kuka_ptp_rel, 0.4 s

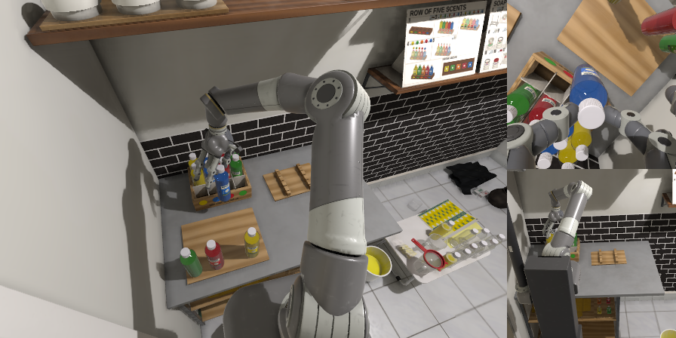R joints 26 54 56 90 -63 74 -110, 637 131 328, -7 8 -99, -62 78 10, 24, tips 0 -26 175, 30 95 176, 0 22 177, -30 94 176. Torso joints 962. Base. Camera 16 139 1028, 63 -15 -76, -23 -97 0

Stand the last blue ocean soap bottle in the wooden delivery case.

PTP_REL {A1 -10.59, A2 7.44, A3 -3.01, A4 -19.52, A5 -3.19, A6 9.46, A7 -7.11}
GRIP(9.6)
